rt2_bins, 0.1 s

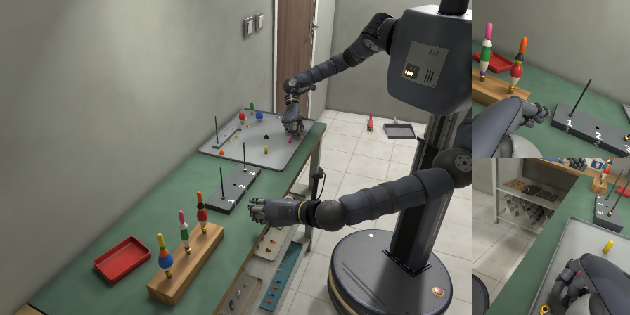R 257 -401 20, -20 32 -93, 81 59 3, 12, tips 18 28 107, 17 66 107, 6 43 74, -10 40 66, -21 39 59. L 665 14 111, -30 -79 -54, -92 38 -4, 96, tips 15 12 123, 21 -106 124, 4 -106 125, -12 -107 122, -28 -104 102. Base. Camera 1077 660 755, -36 -76 -54, -89 46 -5

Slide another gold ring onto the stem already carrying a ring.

0 127 129 123 128 128 128 224 128 128 128 128 128 128 128 128 128 128 128 128 128 128 128 128 128 128 128 128 128 0 128 128 128 128 128 128 128 128 128 128 128 128 128 128 128 128 128 128
